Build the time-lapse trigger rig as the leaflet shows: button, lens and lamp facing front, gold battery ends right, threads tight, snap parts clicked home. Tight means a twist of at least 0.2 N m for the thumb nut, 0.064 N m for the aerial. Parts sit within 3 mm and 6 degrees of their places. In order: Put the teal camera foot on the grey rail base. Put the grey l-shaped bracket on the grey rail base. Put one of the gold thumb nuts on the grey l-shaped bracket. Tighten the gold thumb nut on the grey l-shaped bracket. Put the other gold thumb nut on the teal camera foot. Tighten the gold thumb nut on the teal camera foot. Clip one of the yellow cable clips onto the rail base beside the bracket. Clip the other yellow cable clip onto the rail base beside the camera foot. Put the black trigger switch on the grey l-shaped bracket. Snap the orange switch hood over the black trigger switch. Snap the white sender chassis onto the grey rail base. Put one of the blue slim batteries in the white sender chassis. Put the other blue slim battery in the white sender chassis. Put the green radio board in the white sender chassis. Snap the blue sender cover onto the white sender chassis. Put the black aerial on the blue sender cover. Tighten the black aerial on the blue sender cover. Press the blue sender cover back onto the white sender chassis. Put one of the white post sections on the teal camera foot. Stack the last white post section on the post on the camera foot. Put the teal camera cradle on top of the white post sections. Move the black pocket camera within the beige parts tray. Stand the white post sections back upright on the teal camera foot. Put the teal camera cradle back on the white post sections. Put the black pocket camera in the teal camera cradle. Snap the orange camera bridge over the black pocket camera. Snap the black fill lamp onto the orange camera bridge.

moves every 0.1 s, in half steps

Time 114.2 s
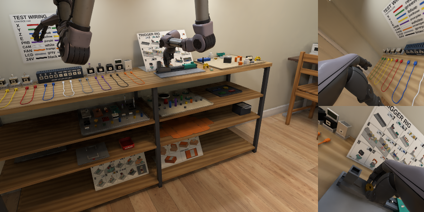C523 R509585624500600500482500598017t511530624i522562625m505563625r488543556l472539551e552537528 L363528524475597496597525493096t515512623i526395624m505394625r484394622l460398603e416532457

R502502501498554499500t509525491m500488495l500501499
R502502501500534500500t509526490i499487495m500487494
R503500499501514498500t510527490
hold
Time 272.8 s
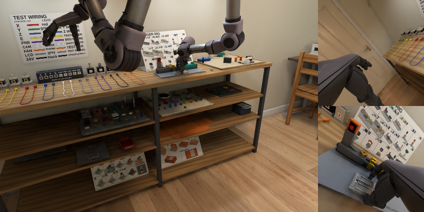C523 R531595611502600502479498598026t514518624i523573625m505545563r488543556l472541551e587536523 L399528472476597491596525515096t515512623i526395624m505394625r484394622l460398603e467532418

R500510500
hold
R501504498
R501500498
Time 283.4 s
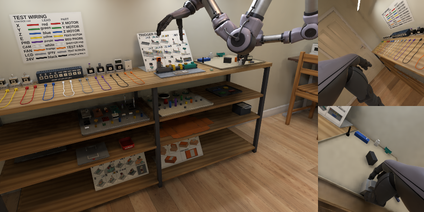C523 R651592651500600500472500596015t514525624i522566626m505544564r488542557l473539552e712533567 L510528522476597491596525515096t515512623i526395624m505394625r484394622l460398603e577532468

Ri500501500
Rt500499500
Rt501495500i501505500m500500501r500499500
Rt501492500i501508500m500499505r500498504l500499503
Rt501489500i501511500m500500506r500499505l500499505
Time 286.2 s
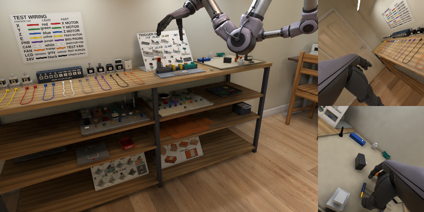C523 R657589669499600500459499591035t515512624i524581626m505544574r489540566l473538559e718526584 L510528522476597491596525515096t515512623i526395624m505394625r484394622l460398603e577532468

hold
R499518502502502501500
R499534502503504502500
R498538499
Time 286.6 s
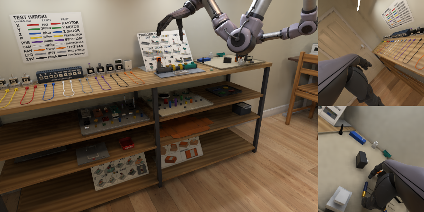C523 R657594669498600502460498592035t515512624i524581626m505544574r489540566l473538559e716527582 L510528522476597491596525515096t515512623i526395624m505394625r484394622l460398603e577532468

R499530502
R499516502
hold
R502508497
Rt501502501
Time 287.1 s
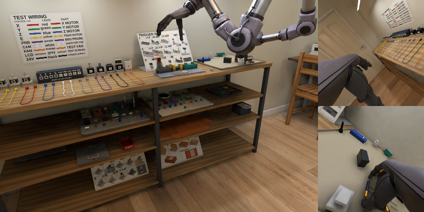C523 R656596669498600502460498592037t514511624i524581626m505544574r489540566l473538559e714529582 L510528522476597491596525515096t515512623i526395624m505394625r484394622l460398603e577532468

Rt501503501i500498500
R502506497503498499500t501506500i500495500
R502504497503494499500t500510500i499492500
Rt500511500i499495500
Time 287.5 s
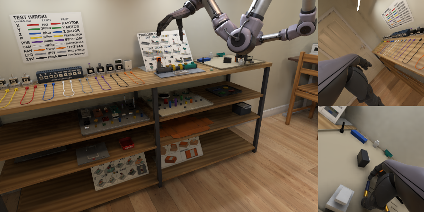C523 R656596669499600502458498591033t515512624i523576626m505544574r489540566l473538559e714528582 L510528522476597491596525515096t515512623i526395624m505394625r484394622l460398603e577532468

Rt500511500i499495500
Rt501502500
Rt501504499i500493499m500500497r500500498l500500498
Rr500500497
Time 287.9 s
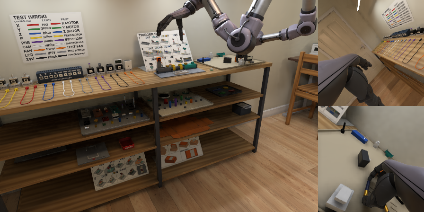C523 R656596669499600502458498591027t515515625i523572626m505544573r489540565l473538559e714528582 L510528522476597491596525515096t515512623i526395624m505394625r484394622l460398603e577532468

R501502498t500507499i499493499m500500497l500500497
R501484498m500500497r500500497
R501464498i500495499m500500497r500500497l500500498
R495450497500496500500m500500497l500501498
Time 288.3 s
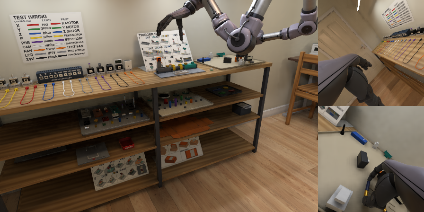C523 R656592669499600503458497591026t514516624i523571626m505544569r489540561l473538556e716527583 L510528522476597491596525515096t515512623i526395624m505394625r484394622l460398603e577532468

R485448490500492500500t502507500m500500497r500501498
R469452478498484499500
R451458466498476499500
R436464456498468499500
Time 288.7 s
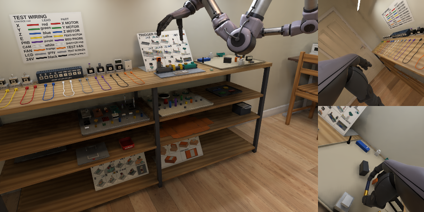C523 R650582665499600502448498585026t515517625i523571626m505544566r488541559l473539554e719526583 L510528522476597491596525515096t515512623i526395624m505394625r484394622l460398603e577532468

R431472453498464499500
R429480452497464498500
R436492456496466500500
R456510469497476501500t500506499i499493499l500500499
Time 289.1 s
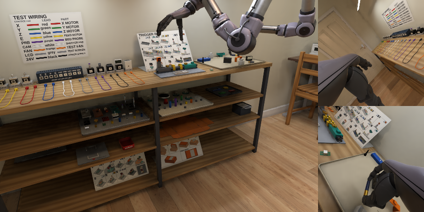C523 R636578654500600500428500569026t515517625i523571626m505544566r488541559l473539554e710531580 L510528522476597490596525515096t515512623i526395624m505394625r484394622l460398603e577532468

R481528485
R494524494500498500500
hold
hold
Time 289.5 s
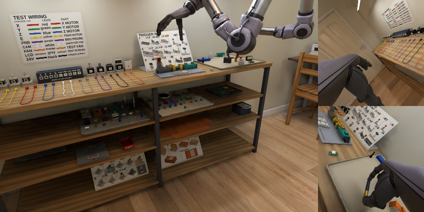C523 R633582652500600500425500566026t514516624i523571626m505544566r488541559l473539553e707532577 L510528522476597491596525515096t515512623i526395624m505394625r484394622l460398603e577532468

hold
B500500501
B500501508
B500501521
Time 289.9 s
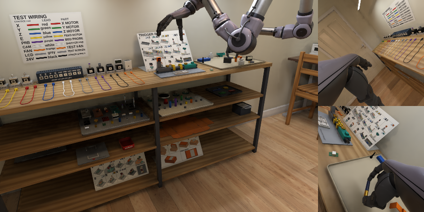C523 R631582652500600500424500565026t514516624i523571626m505544566r488541559l473539553e706532578 L510528519476597490595525517096t515512623i526395624m505394625r484394622l460398603e577532467

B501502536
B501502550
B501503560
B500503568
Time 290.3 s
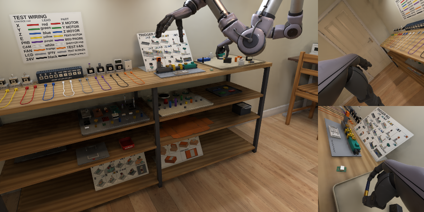C523 R608582646500600500415500552026t514516624i523571626m505544566r488541559l473539553e695532584 L509528496478597487592525531096t515512623i526395624m505394625r484394622l460398603e583532457

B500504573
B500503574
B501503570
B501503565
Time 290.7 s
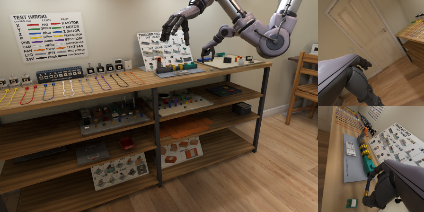C523 R578582632500600501406500533026t514516624i523571626m505544566r488541559l473539553e677532590 L513528465482597483583525550096t515512623i526395624m505394625r484394622l460398603e594532441

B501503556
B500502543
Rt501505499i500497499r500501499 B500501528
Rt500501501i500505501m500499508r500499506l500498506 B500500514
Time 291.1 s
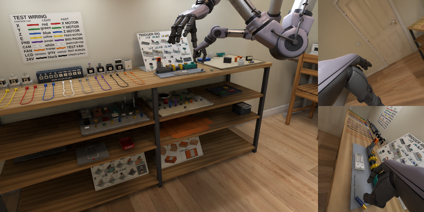C523 R564582622500600500402500522016t515523623i522564624m505544566r488542559l473539553e665532592 L518528448484597481577525559096t515512623i526395624m505394625r484394622l460398603e603532433

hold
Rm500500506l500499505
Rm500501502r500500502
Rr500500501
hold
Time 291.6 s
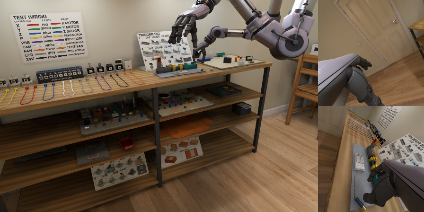C523 R564582622500600500402500522019t515522625i523570626m505543574r489540566l473537559e665532592 L518528448484597480576525559096t515512623i526395624m505394625r484394622l460398603e603532433

hold
R502500501500492500500t500499500i500502500
R503502502500484500500t500495500i500505500
R505504503500476500500t500492500i501508500
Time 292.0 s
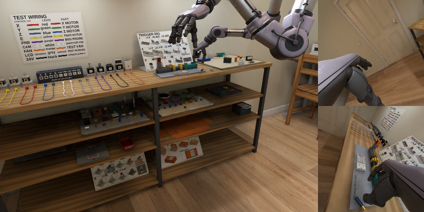C523 R564582622500600500401500516022t515521625i523572626m505543574r489540566l473537560e665531594 L518528448484597480576525559096t515512623i526395624m505394625r484394622l460398603e603532433

R506504502500470500500t500491500i501509500
R505504503500464500500
R507504504499462502500
R507504504499462502500
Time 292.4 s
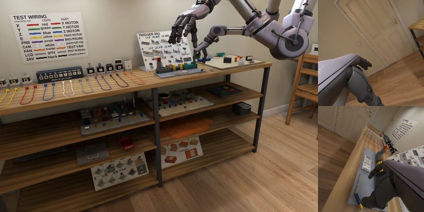C523 R566583623499600501401499488035t515513625i524581626m505543574r489540566l473537560e666528601 L518528448484597480576525559096t515512623i526395624m505394625r484394622l460398603e603532433

R508506503498464499500
R506506502498462499500
R505504503500462500500
R507504504500462500500
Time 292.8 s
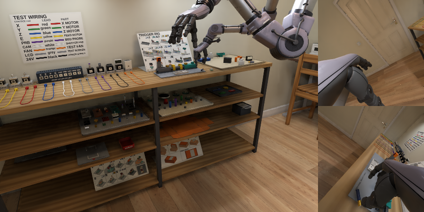C523 R567584624500600501408500460035t515512625i524581626m505543574r489540566l473537560e664525607 L518528448484597480576525559096t515512623i526395624m505394625r484394622l460398603e603532433

R507506504497464501500
R505504503497464501500
R508506503500462500500
R507504504500462500500
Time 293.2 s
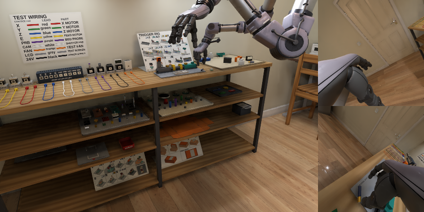C523 R568585624499600500421499439035t515512625i524581626m505543574r489540566l473537560e660523611 L518528448484597480576525559096t515512623i526395624m505394625r484394622l460398603e603532433

R507506504500464500500
R505504503500464500500
R504506500498468499500
R504510500498476499500
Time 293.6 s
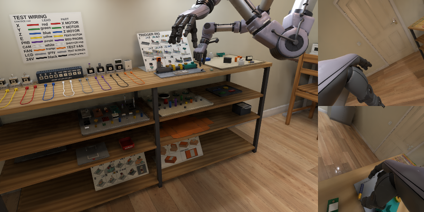C523 R570587625499600499441499420035t515512625i524581626m505543574r489540566l473537560e653522612 L518528448484597480576525559096t515512623i526395624m505394625r484394622l460398603e603532434

R504512500500486500500
R503508499
R500504500501498498500
hold
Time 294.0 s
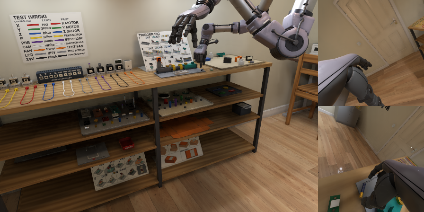C523 R570588625500600499444499417035t515512625i524581626m505543574r489540566l473537560e651523612 L519528448484597480576525559096t515512623i526395624m505394625r484394622l460398603e603532433

hold
R502516501497502501500
R503532499496504502500
R501538498
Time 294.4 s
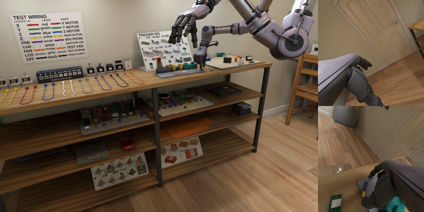C523 R570593625499600497443497418035t515512625i524581626m505543574r489540566l473537560e650523611 L518528448484597480576525559096t515512623i526395624m505394625r484394622l460398603e603532433

R500530500
R500516500
R500506500
hold
hold
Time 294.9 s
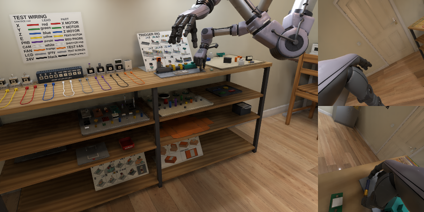C523 R570595625499600497443497418035t515512625i524581626m505543574r489540566l473537560e648524609 L518528448484597480576525559096t515512623i526395624m505394625r484394622l460398603e603532433

R500504500500498500500t500505500i499497500
R500502500500496500500t500507500i499493500
R503502499503496499500i499490500
R503502499503498499500t500505500i499495500
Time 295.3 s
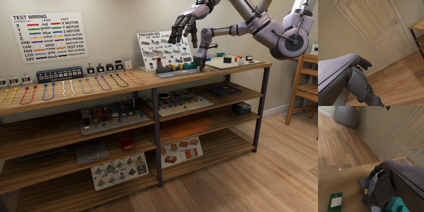C523 R570595625498600497445497417027t515518625i523577626m505543574r489540566l473537560e648524609 L518528448484597480576525559096t515512623i526395624m505394625r484394622l460398603e603532433

Rt500504500i499494500
Rt501502499i500496499
R502504501t501505499i500493499m500500497r500500498l500501498
R502500501r500500497l500500497
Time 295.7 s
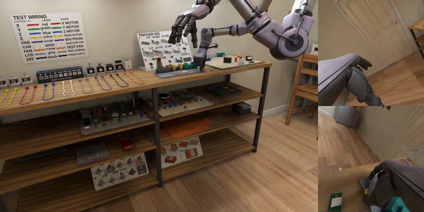C523 R570595624498600497445497417025t515519624i523575626m505544574r489540565l473537559e648524609 L518528448484597480576525559096t515512623i526395624m505394625r484394622l460398603e603532433

R502484501i499493499m500500497
R500466500t500506499m500500497r500500497l500500498
R485460497500508500500m500500497r500500497l500500498
R467466493501518498500m500500497
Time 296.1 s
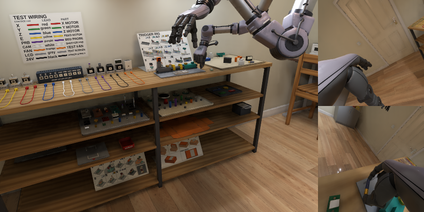C523 R570590625499600498445497417025t515519624i523574626m505544570r489540562l473538556e650523611 L518528448484597480576525559096t515512623i526395624m505394625r484394622l460398603e603532433

R447480487501526498500m500500497r500501498l500501498
R434492481500532500500
R428498479500536500500
R429500480501538498500
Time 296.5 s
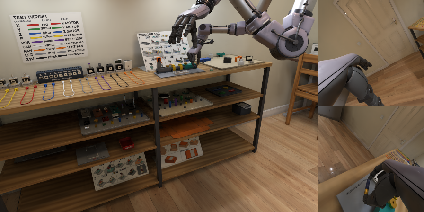C523 R556587621499600498426498432025t514520624i523574626m505544566r488541559l473538554e643526605 L518528448484597480576525559096t515512623i526395624m505394625r484394622l460398603e603532434

R427500481501538498500
R425500480503538499500
R427500481503538499500
R426500478503538499500
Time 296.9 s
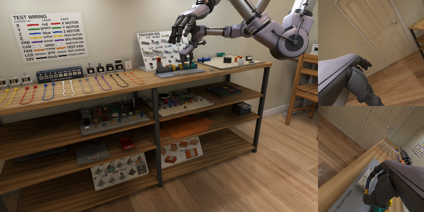C523 R540587617500600499410500456024t514520624i523574626m505544566r488541559l473538554e632529595 L518528448484597480576525559096t515512623i526395624m505394625r484394622l460398603e603532434

R429500480502534501500
R435502482503532502500
R457512489504522500500
R476522494503514499500
